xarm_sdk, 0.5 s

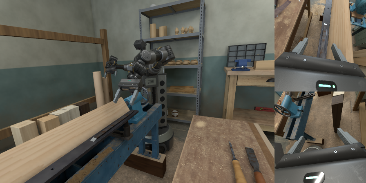R 421 -60 908, 29 74 -61, 88 -45 -13, 110. L 474 873 892, 54 54 -64, 71 -71 0, 80. Camera 589 1488 1082, -28 -93 -23, -95 30 -6
right.set_servo_cartesian([421.4, -59.7, 908.0, -167.8, -51.2, 53.1])
right.set_gripper_position(850)
left.set_servo_cartesian([473.7, 873.1, 892.1, 179.6, -49.9, 45.2])
left.set_gripper_position(618)

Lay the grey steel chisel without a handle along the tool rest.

right.set_servo_cartesian([421.3, -59.9, 908.0, -167.8, -51.2, 53.2])
left.set_servo_cartesian([455.1, 873.9, 923.3, 179.8, -52.7, 45.5])
left.set_gripper_position(622)
